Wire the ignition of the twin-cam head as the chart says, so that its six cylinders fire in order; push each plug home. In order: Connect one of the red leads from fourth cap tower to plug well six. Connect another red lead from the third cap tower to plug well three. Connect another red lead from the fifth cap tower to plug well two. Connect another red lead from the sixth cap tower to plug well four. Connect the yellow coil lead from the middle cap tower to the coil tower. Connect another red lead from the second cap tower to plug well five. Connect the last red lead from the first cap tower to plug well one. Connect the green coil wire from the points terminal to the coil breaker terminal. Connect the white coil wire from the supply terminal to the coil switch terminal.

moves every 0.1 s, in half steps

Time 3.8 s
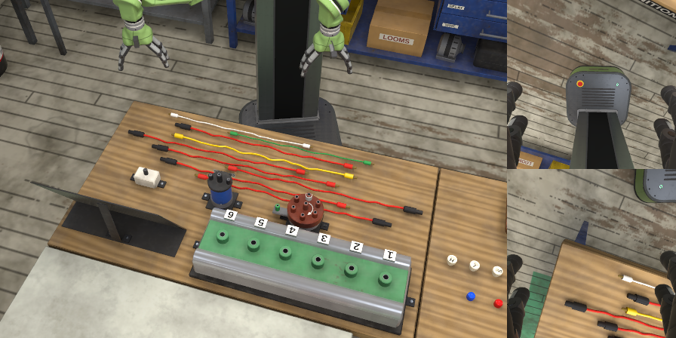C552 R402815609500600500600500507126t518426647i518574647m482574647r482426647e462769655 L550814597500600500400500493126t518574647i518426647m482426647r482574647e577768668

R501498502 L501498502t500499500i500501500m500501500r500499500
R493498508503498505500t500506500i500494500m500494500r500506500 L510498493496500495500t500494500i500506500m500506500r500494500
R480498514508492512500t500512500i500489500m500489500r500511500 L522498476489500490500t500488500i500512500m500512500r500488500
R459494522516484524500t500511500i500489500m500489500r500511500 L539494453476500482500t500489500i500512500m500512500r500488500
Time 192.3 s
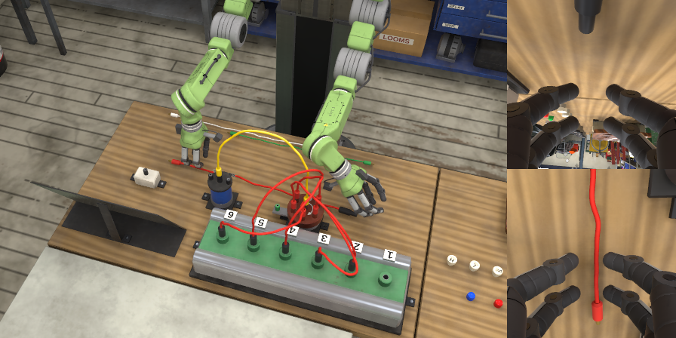C552 R446844532500600500471500404022t519481646i518519647m482519646r482480647e474780604 L578839482566570474532505595025t518521647i518480647m482480647r482520647e565787570

R459490511
R479494508
hold
hold
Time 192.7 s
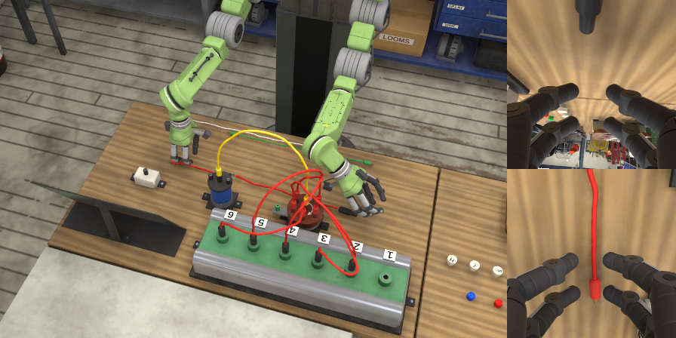C552 R440843533500600500471500404022t519481646i518519647m482519646r482480647e471779604 L578839482566570474532505595025t518521647i518480647m482480647r482520647e565787570

hold
R501490502 L490494507498502501500
R501482502 L476488514496506502500
R501482502 L458480524493510503500
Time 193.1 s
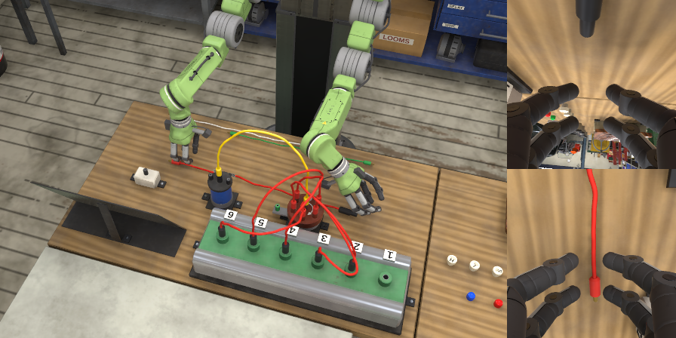C552 R440841533500600500471500404022t519481646i518519647m482519646r482480647e472778604 L576838483565570472534507594025t518521647i518480647m482480647r482520647e565788572

L447476532491512504500
R501498502 L439480535489512505500
R501504502 L442492532489512505500
R500510500 L456506523493510503500
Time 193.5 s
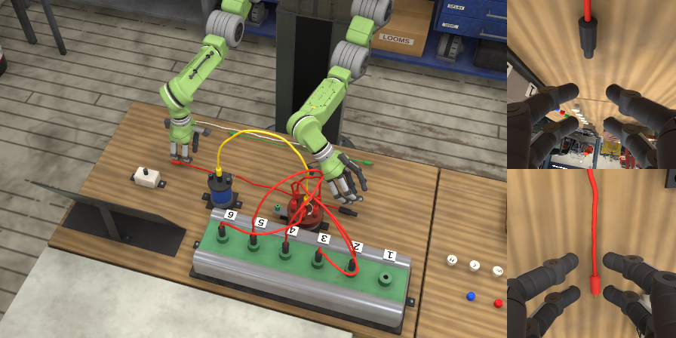C552 R440840533500600500471500404022t519481646i518519647m482519646r482480647e472778604 L563834489559570460542515590025t518521647i518480647m482480647r482520647e565790581

R500514500 L470518516496506502500
R503512501 L486522509
L498522505
hold
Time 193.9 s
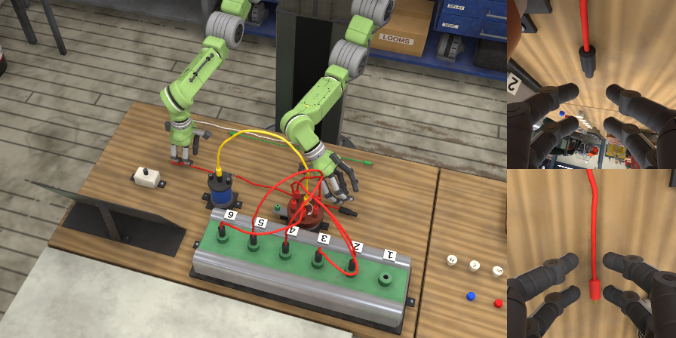C552 R440843533500600500471500404022t519481646i518519647m482519646r482480647e472779604 L559838491558570458544517588025t518521647i518480647m482480647r482520647e564792583

hold
hold
hold
L493492508498502501500
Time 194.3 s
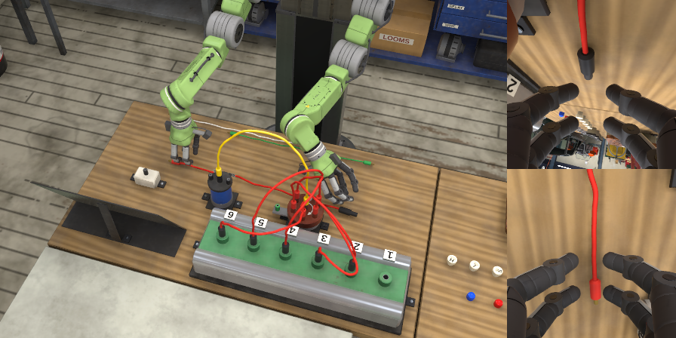C552 R440843533500600500471500404022t519481646i518519647m482519646r482480647e472779604 L559839491558570458544517588025t518521647i518480647m482480647r482520647e564792583

L481484516498506501500
R501498502 L472476524500508500500
L468470526500510500500
L470474525500508500500
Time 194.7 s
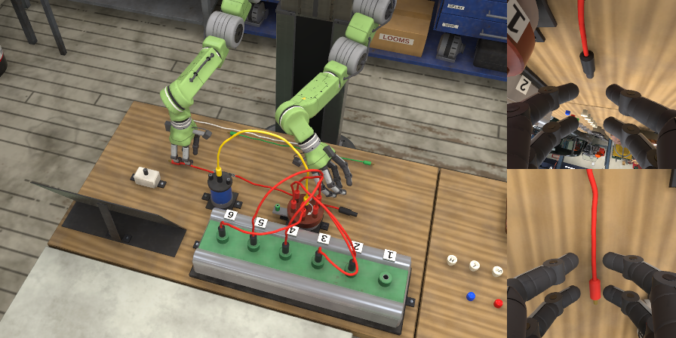C552 R440843533500600500471500404022t519481646i518519647m482519646r482480647e472779604 L553834495555570454549518585025t518521647i518480647m482480647r482521647e564792587

L478480519500506500500
L489488510
hold
hold
